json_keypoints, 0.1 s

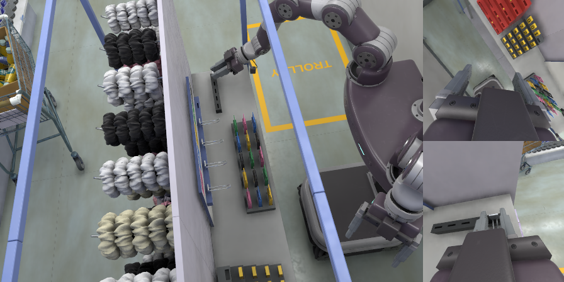R 554 -461 48, 87 1 -50, 1 -100 -1, 29. L 272 395 392, 28 27 -92, 71 -71 0, 94. Base. Camera 551 585 1246, 4 -51 -86, -99 12 -12
{"right": {"points": [449.7, -461.5, 108.2, 553.5, -436.1, 48.3, 553.8, -484.9, 48.1]}, "left": {"points": [238.7, 362.4, 502.1, 312.4, 355.2, 391.8, 231.6, 435.6, 391.4]}, "base": [0.0, 0.0, 0.000]}

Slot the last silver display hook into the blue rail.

{"right": {"points": [450.4, -461.3, 106.6, 554.2, -436.0, 46.8, 554.5, -485.0, 46.6]}, "left": {"points": [238.2, 362.8, 502.1, 312.0, 355.4, 391.9, 231.2, 435.8, 391.3]}}
